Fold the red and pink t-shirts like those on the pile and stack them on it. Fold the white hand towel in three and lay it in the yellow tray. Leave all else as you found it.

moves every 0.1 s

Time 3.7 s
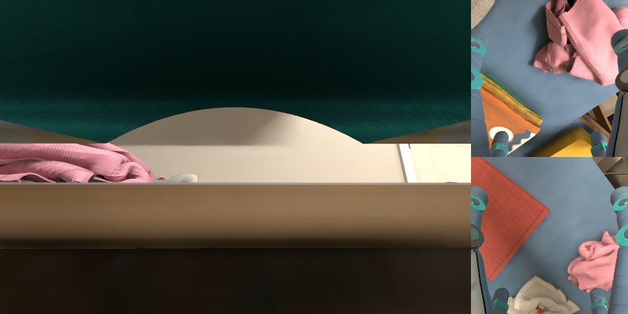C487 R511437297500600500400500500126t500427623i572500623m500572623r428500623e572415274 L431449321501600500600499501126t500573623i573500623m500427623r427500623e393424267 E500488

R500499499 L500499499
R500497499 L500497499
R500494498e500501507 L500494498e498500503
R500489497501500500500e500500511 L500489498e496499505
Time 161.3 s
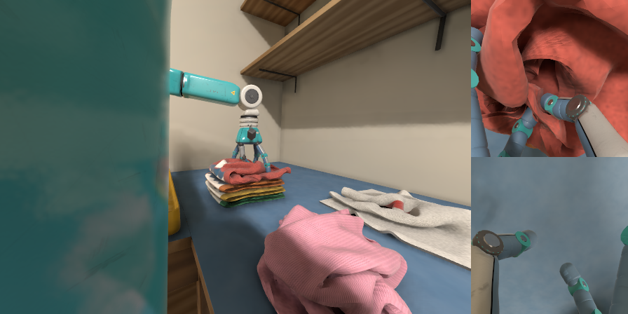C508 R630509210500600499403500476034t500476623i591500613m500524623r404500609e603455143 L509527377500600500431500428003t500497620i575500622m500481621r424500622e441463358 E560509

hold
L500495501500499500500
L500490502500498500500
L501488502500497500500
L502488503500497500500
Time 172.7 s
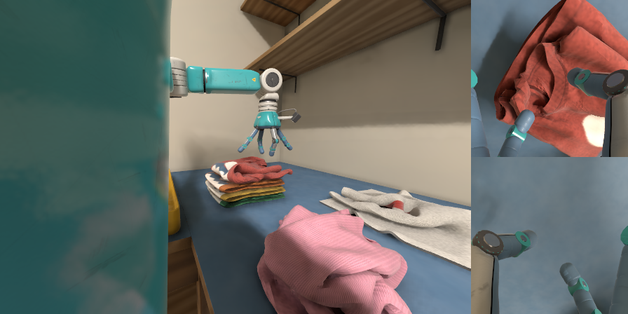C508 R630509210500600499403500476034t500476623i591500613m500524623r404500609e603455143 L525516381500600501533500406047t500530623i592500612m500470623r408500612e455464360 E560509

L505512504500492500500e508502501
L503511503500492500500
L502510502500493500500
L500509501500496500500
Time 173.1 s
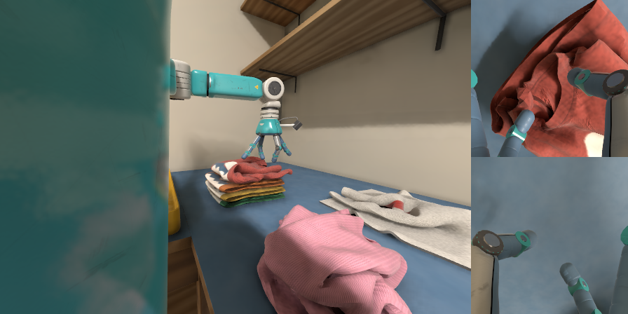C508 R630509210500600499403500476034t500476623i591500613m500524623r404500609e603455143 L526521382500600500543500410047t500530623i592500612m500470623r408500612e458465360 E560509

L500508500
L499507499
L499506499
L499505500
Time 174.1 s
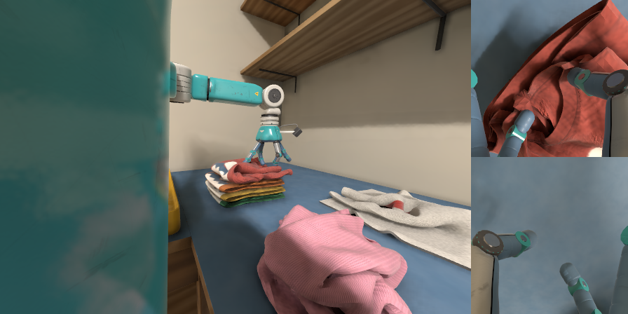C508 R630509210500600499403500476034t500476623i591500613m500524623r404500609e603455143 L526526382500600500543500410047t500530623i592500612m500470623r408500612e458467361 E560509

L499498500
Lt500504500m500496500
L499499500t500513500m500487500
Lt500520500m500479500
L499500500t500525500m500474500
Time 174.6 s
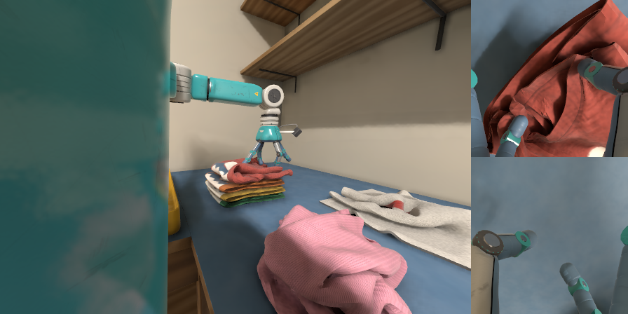C508 R630509210500600499403500476034t500476623i591500613m500524623r404500609e603455143 L526526382500600500543500410076t500545623i592500612m500456623r408500612e458467361 E560509

Lt500527500m500472500
Lt500521500m500476500
L499500500m500484499r498500498
Lt500506500
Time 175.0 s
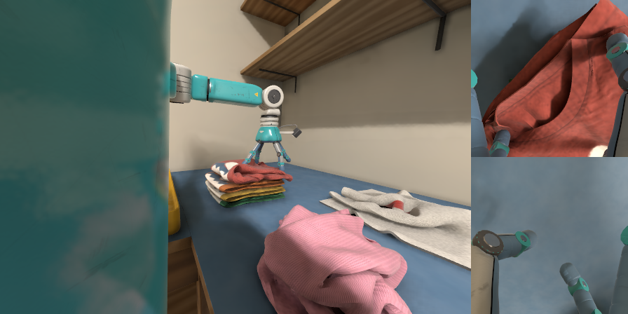C508 R630509210500600499403500476034t500476623i591500613m500524623r404500609e603455143 L526526382500600500543500410126t500569624i592500612m500430624r408500612e458467361 E560509

Lt500504499r496500496
hold
L499499500
hold
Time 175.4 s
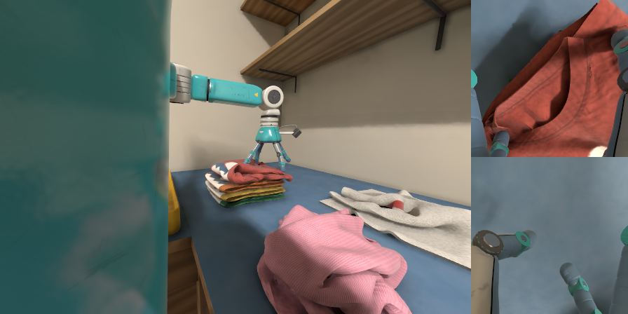C508 R630509210500600499403500476034t500476623i591500613m500524623r404500609e603455143 L526527382500600500543500410126t500573623i592500612m500428623r408500612e458467361 E560509

L499500500
hold
hold
Lm500498499
L499499500
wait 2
L499499500
Lm500499500
L499500500
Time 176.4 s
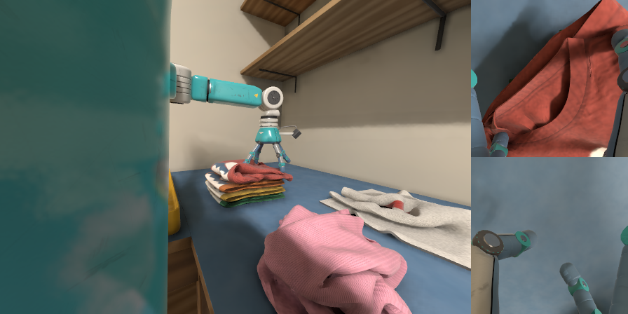C508 R630509210500600499403500476034t500476623i591500613m500524623r404500609e603455143 L526527383500600500543500410126t500573623i592500612m500427623r408500612e458468361 E560509

hold
hold
hold
Lr498500498
hold
L499499500r496500496
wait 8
Lm500499500
Lm500500501
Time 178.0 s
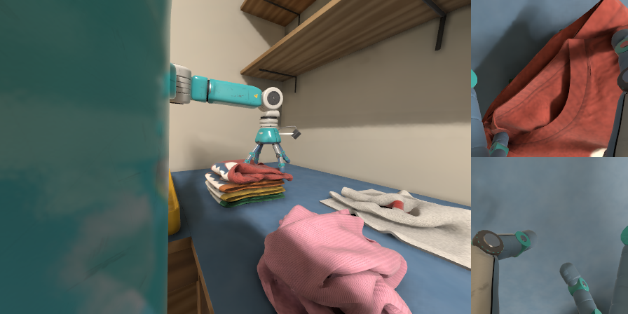C508 R630509210500600499403500476034t500476623i591500613m500524623r404500609e603455143 L526528383500600500543500410126t500573623i592500612m500427623r408500612e458468361 E560509

Lm500501500
Lm500501500
Lm500500499
hold
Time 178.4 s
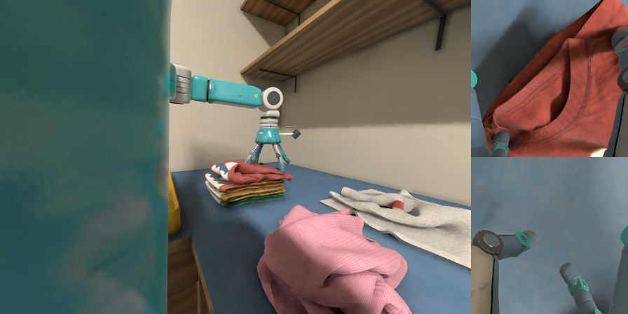C508 R630509210500600499403500476034t500476623i591500613m500524623r404500609e603455143 L526528383500600500543500410126t500573623i592500612m500428623r408500612e458468361 E560509

L499492499m500499499
L499484499
L498481499499500500500
L497482499
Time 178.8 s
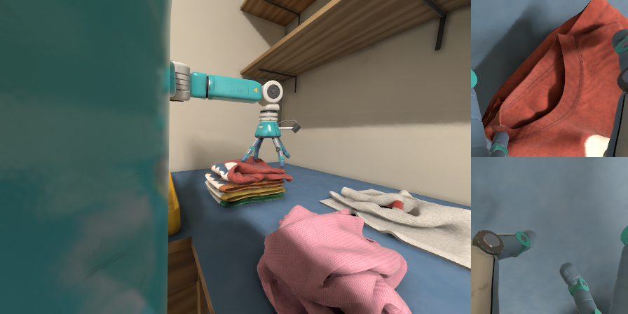C508 R630509210500600499403500476034t500476623i591500613m500524623r404500609e603455143 L525522382500600500543500410126t500573623i592500612m500427623r408500612e457466361 E560509

L496485498r498500498
L496487498
L493489497r496500496
L489490495
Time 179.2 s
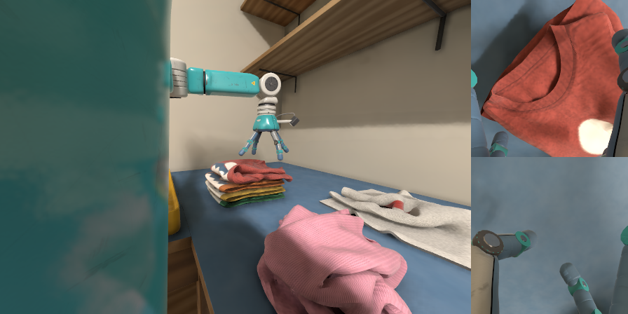C508 R630509210500600499403500476034t500476623i591500613m500524623r404500609e603455143 L523517381500600499543499410126t500573623i592500612m500427623r408500613e455464360 E560509

L484491493i502500498
L479492491
L475493490i504500496
L473493489
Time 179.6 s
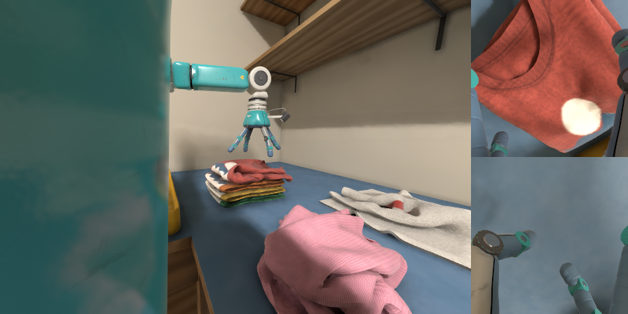C508 R630509210500600499403500476034t500476623i591500613m500524623r404500609e603455143 L514514378500600500543500410126t500573623i592500613m500427623r408500612e447462358 E560509

L472494489
L472495488
L474496489
L477497490
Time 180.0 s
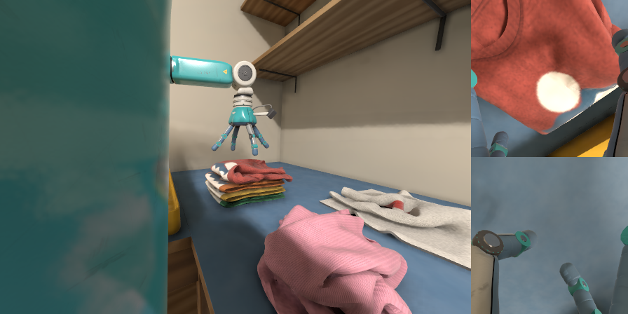C508 R630509210500600499403500476034t500476623i591500613m500524623r404500609e603455143 L503513373500600500543500410126t500573623i592500612m500427623r408500612e435458354 E560509

L480499492
L482501493
L483503493
L485505494
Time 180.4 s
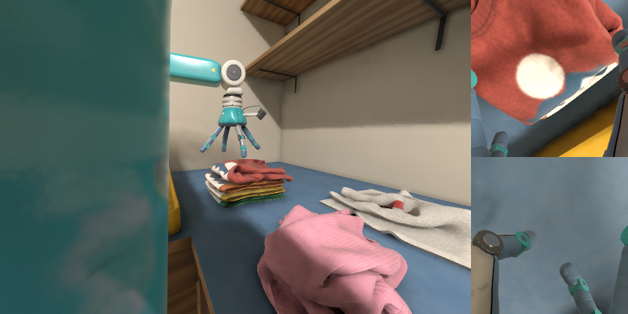C508 R630509210500600499403500476034t500476623i591500613m500524623r404500609e603455143 L496514369500600500543499410126t500573623i592500612m500427623r408500612e427456351 E560509

L486507495
L487508495
L491505496
hold
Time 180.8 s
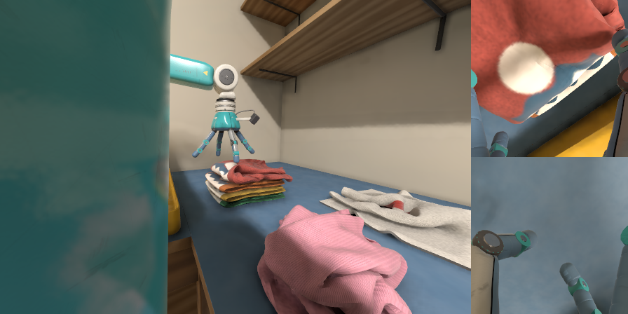C508 R630509210500600499403500476034t500476623i591500613m500524623r404500609e603455143 L491517368500600499543499410126t500573623i592500612m500427623r408500612e423455348 E560509

hold
hold
L500500500
L500502500
L499504500
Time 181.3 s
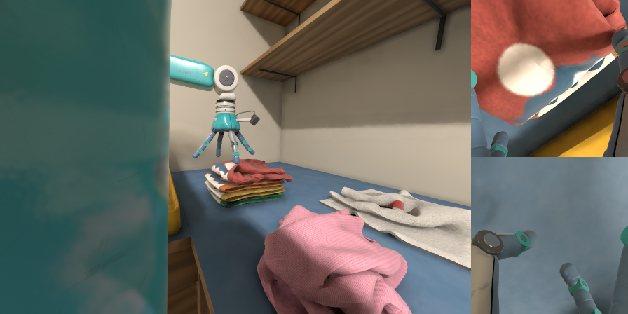C508 R630509210500600499403500476034t500476623i591500613m500524623r404500609e603455143 L492518368500600499543499410126t500573623i592500612m500427623r408500612e423455348 E560509

L499505500
L499505499
L500504499
L499504500
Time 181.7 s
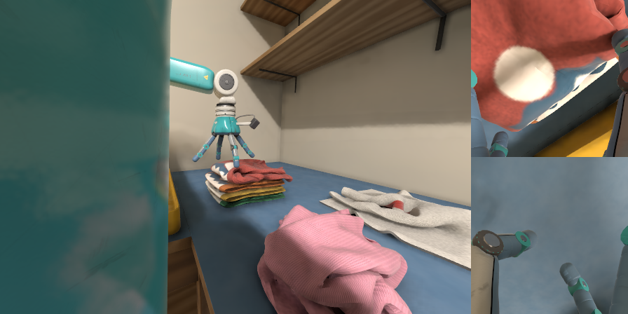C508 R630509210500600499403500476034t500476623i591500613m500524623r404500609e603455143 L492521368500600499543499410126t500573623i592500612m500427623r408500612e424455348 E560509

L499505500
L499505500
L500504499
L500504499
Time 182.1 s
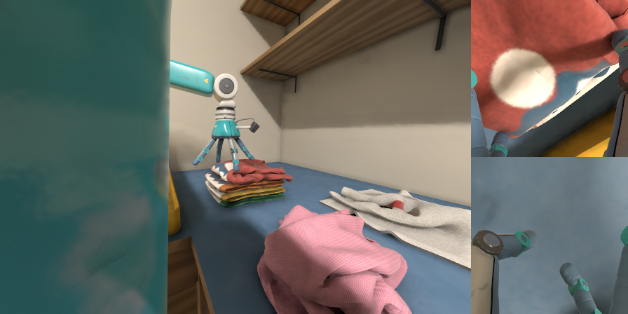C508 R630509210500600499403500476034t500476623i591500613m500524623r404500609e603455143 L491523368500600499543499410126t500573623i592500612m500427623r408500612e424455348 E560509

L500505500
L499505500
L499505500
L499504500
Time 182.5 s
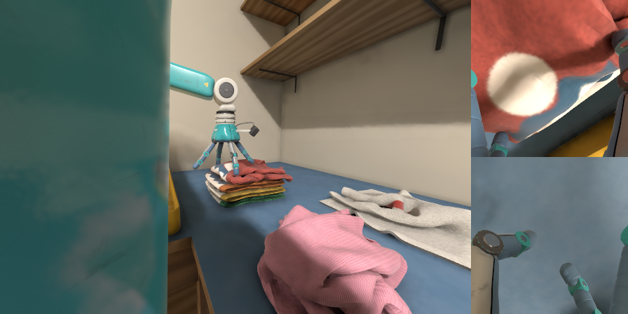C508 R630509210500600499403500476034t500476623i591500613m500524623r404500609e603455143 L491526368500600499543499410126t500573623i592500612m500427623r408500612e424456349 E560509

L500504500
L500505499
L499505499m500500501
L499505500t500499501
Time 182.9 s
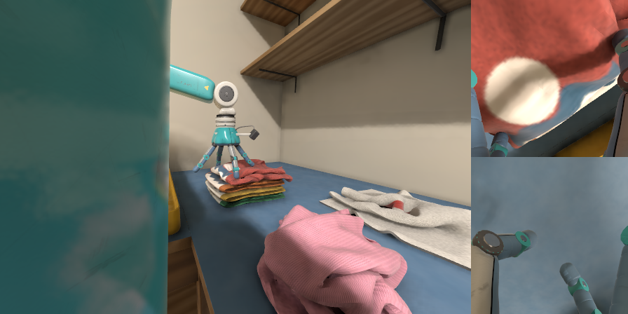C508 R630509210500600499403500476034t500476623i591500613m500524623r404500609e603455143 L491528368500600499543499410126t500573623i592500612m500426623r408500612e425456349 E560509

L499505500
L499506500
L499507500m500502501
L499499500
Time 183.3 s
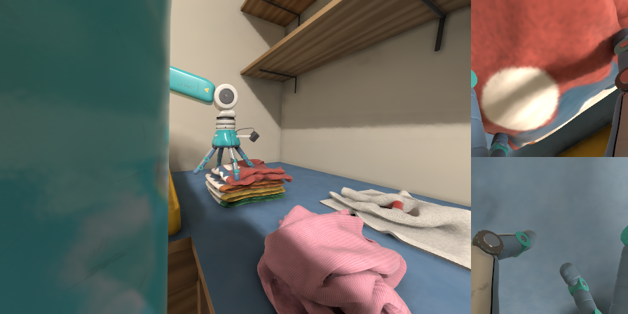C508 R630509210500600499403500476034t500476623i591500613m500524623r404500609e603455143 L492529368500600500543500410126t500574623i592500612m500426623r408500612e425457350 E560509

Lt500498501r498500498
Lm500503501
Lt500498501i502500498
Lt500497501m500503500r498500498
hold
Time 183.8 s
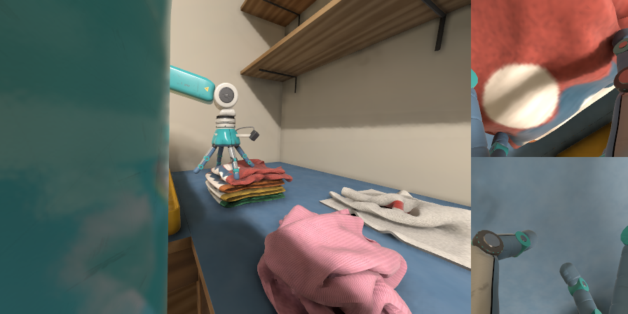C508 R630509210500600499403500476034t500476623i591500613m500524623r404500609e603455143 L492528368500600499543499410126t500573623i592500613m500427623r409500613e425456349 E560509

Li502500498
L499499499
L499491499r496500497
L499483500501500501500
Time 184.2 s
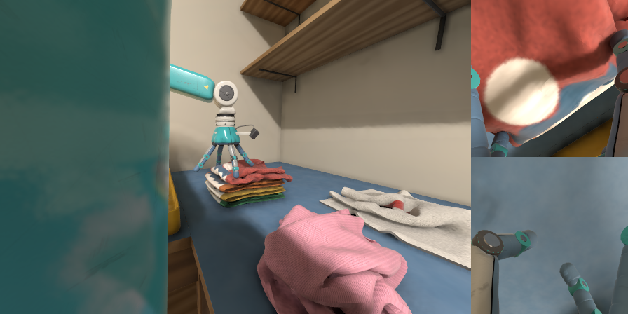C508 R630509210500600499403500476034t500476623i591500613m500524623r404500609e603455143 L491527368500600499543499410126t500572623i590500614m500428623r410500614e425456349 E560509

L500478499t500498500i504500497
L500477499t500501499m500499500r497500497
L500478499r497500497
L500480499i503500497r497500497
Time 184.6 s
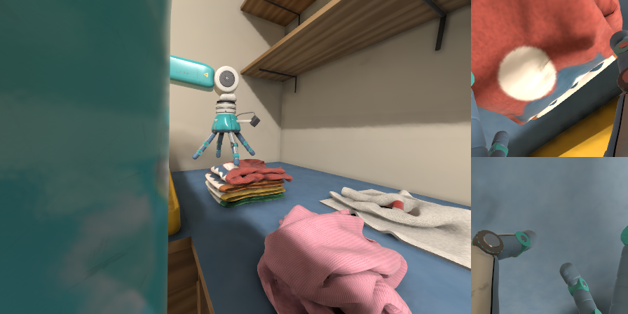C508 R630509210500600499403500476034t500476623i591500613m500524623r404500609e603455143 L492519368499600500543500410126t500572623i593500612m500428623r407500612e424455348 E560509

L501480498500503500500t500501500i503500497
L502480497500507500500i503500497r497500497
L504481495500509500500r497500497
L506482494500509500500i503500497
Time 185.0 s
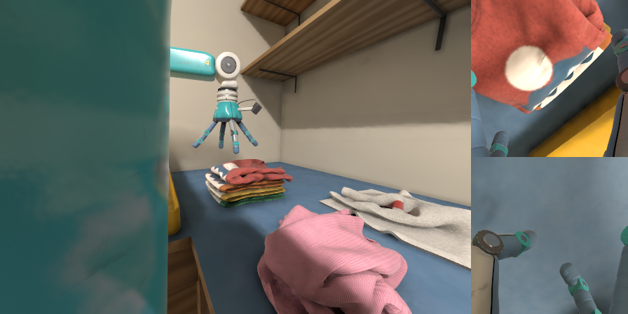C508 R630509210500600499403500476034t500476623i591500613m500524623r404500609e603455143 L493511366499600500536500407126t500573623i593500612m500428623r408500612e424454348 E560509

L508482494500508500500i503500497
L510482493500508500500r495500495
L512483491500508500500
L513483490500508500500i505500495
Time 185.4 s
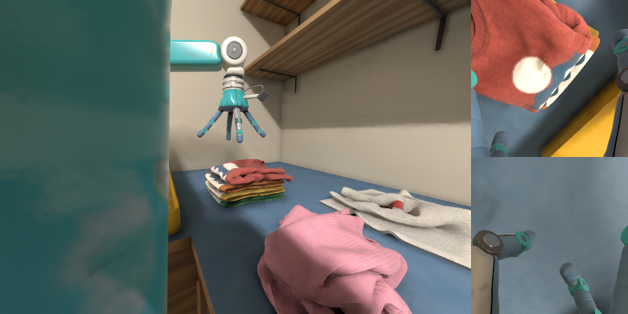C508 R630509210500600499403500476034t500476623i591500613m500524623r404500609e603455143 L498503363499600500523500403126t500573623i592500612m500428623r407500611e427455350 E560509

L515483489500508500500r497500497
L516483488500509500500r497500497
L518484488500509500500i503500497
L519485487500508500500i503500497
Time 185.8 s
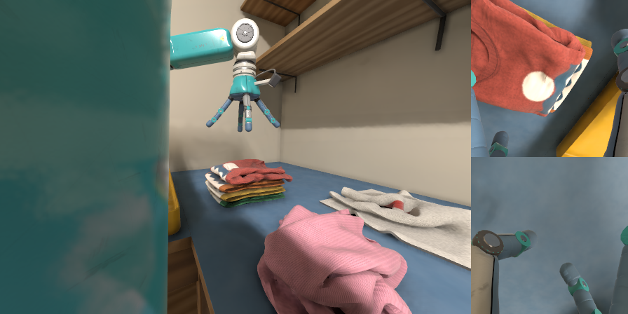C508 R630509210500600499403500476034t500476623i591500613m500524623r404500609e603455143 L506496358499600500510501401126t500573623i593500611m500428623r407500612e434456353 E560509

L520485486500508500500
L519486486500508500500
L512491491
hold
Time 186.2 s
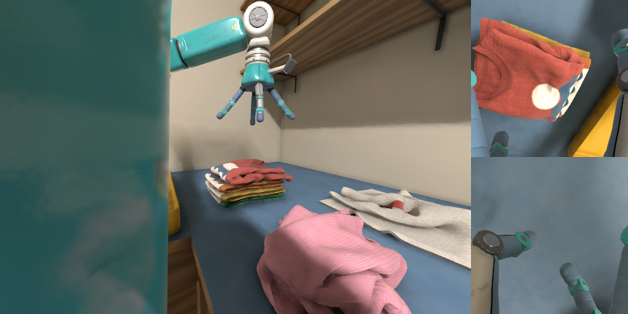C508 R630509210500600499403500476034t500476623i591500613m500524623r404500609e603455143 L512492354499600501501501400126t500573623i593500612m500428623r407500612e443457356 E560509

L499499500500500499500
hold
L499499499
B499500501
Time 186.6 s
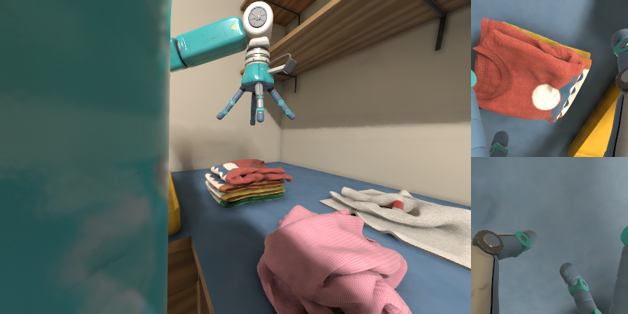C508 R630509210500600499403500476034t500476623i591500613m500524623r404500609e603455143 L512492354500600500501500400126t500573623i593500612m500428623r407500612e443457356 E560509

B495500510
B488500527
L496498499 B480500545
R497497500 B474500557
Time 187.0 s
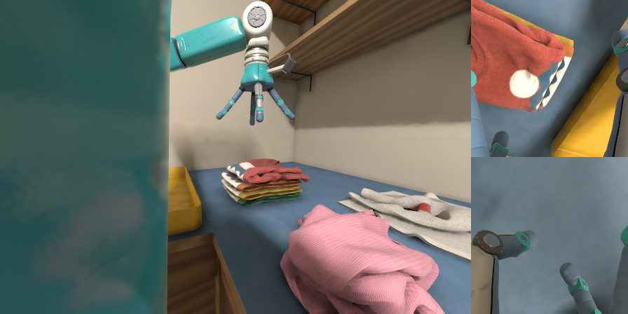C508 R630509210500600499403500476034t500476623i591500613m500524623r404500609e602455143 L512492354500600500501500400126t500573623i593500612m500428623r407500612e442456356 E560509

B472502565
R500499501 L500499501 B474503567
R501500501 B478504564
B485505553
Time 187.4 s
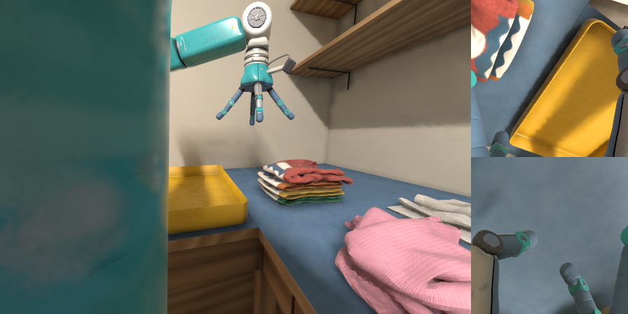C508 R630509210500600499403500476034t500476623i591500613m500524623r404500609e603455143 L512492354500600501501501400126t500573623i593500612m500428623r407500612e443457356 E560509

hold
R501500500 L502499500
R501500499
R499498497 L500498498
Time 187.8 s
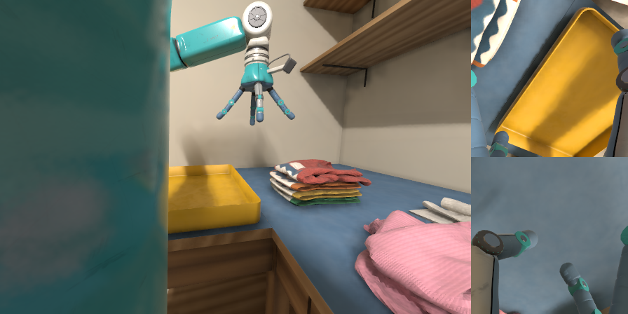C508 R630509210500600499403500476034t500476623i591500613m500524623r404500609e602455143 L512492354500600500501500400126t500573623i593500612m500428623r407500612e442456356 E560509

hold
hold
hold
hold
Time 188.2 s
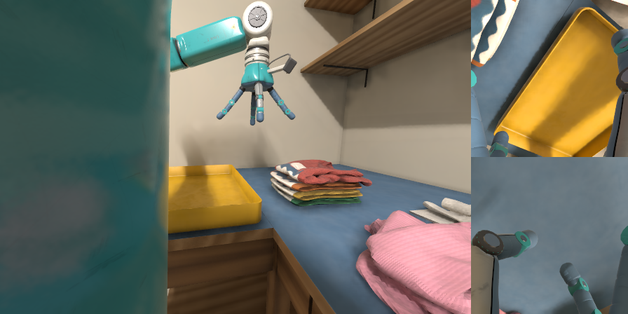C508 R630509210500600499403500476034t500476623i591500613m500524623r404500609e602455143 L512492354500600500501500400126t500573623i593500612m500428623r407500612e443457356 E560509

hold
hold
R500498500 L500498500 B500500500
R499493500e502506499 L499493500e501499501
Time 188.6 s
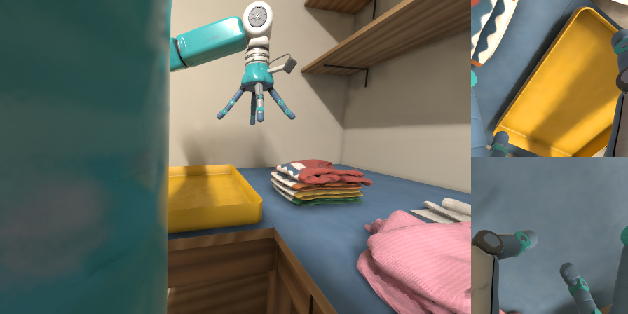C508 R630509210500600499403500476034t500476623i591500613m500524623r404500609e602455143 L512492354500600500501500400126t500573623i593500612m500428623r407500612e443456356 E560509

R498484499e504507499 L497485498e501496502
R500478499e504504499 L499479499e503492503
R500473499e503499501 L500474500e505490503
R499477499e502496501 L499477500e504489502
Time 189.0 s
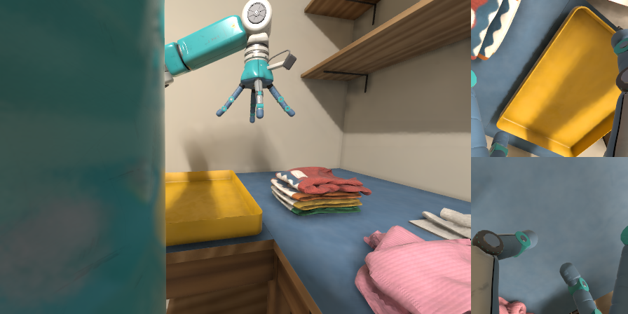C508 R630507210500600499403500476034t500476623i591500613m500524623r404500609e604463143 L512490354500600501501501400126t500573623i593500612m500428623r407500612e444460357 E560509

R499480499e502494501 L499480499e502489502
R499479499e501492502 L500479500e503487502
R500479500e501492502 L500479500e503486501
R499481500e501494502 L500481499e502488501
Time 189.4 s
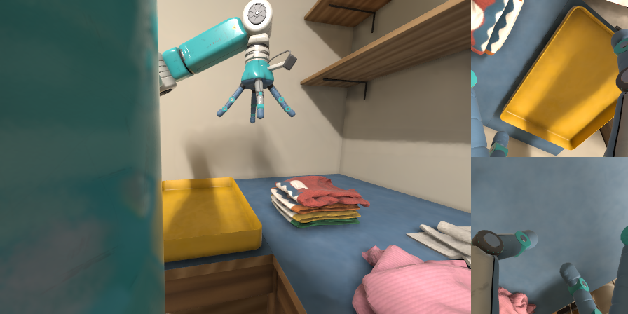C508 R630507210500600499403500476034t500476623i591500613m500524623r404500609e605469144 L512490354500600501501501400126t500573623i593500612m500428623r407500612e446464358 E560509

R499483499e501495502 L500483499e502490502
R500486499e501495502 L500486500e501490502
R500492500e502501502 L499491500e499494501
Re501506502 Le501501501
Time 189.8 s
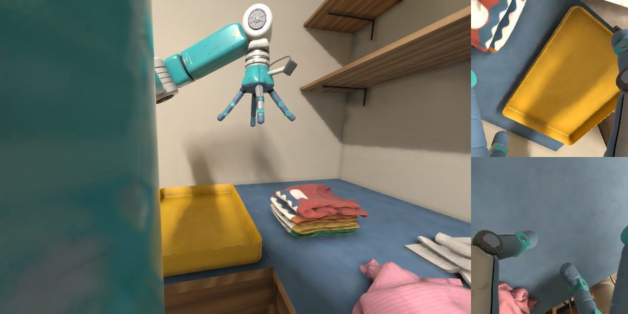C508 R630510210500600499403500476034t500476623i591500613m500524623r404500609e606475145 L512493354500600501501501400126t500573623i593500612m500428623r407500612e447467359 E560509

hold
hold
hold
hold
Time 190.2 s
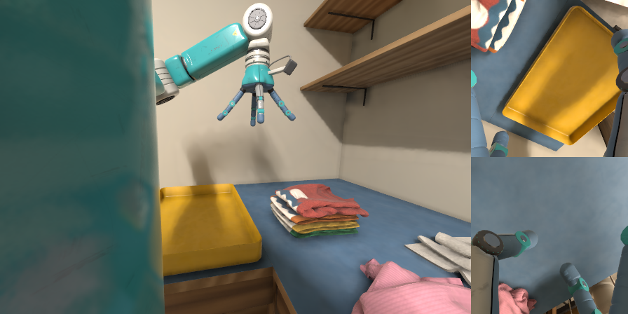C508 R630510210500600499403500476034t500476623i591500613m500524623r404500609e606476145 L512493354500600501501501400126t500573623i593500612m500428623r407500612e447468359 E560509

E490505
E465515
E432530
E399544
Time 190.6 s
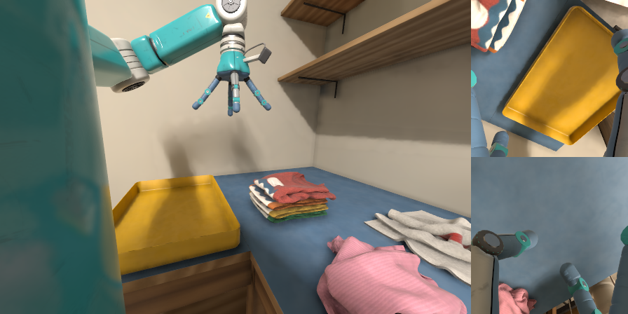C512 R631508232500600499408500460034t500476623i591500613m500524623r404500609e618474164 L491491354499600501518501402126t500573623i593500612m500428623r407500612e425466348 E550513

E373555
E360561
E360560
E374554
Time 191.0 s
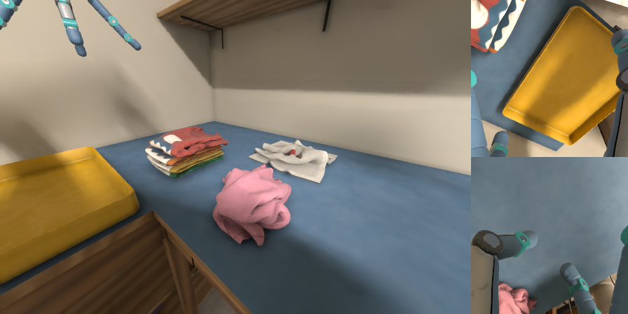C527 R607502304501600499446500416034t500476623i591500613m500524623r404500609e633468240 L422485328499600500569501428126t500573623i593500612m500428623r407500612e371460286 E516527

L500499499 E401543
E437527
hold
L499499498
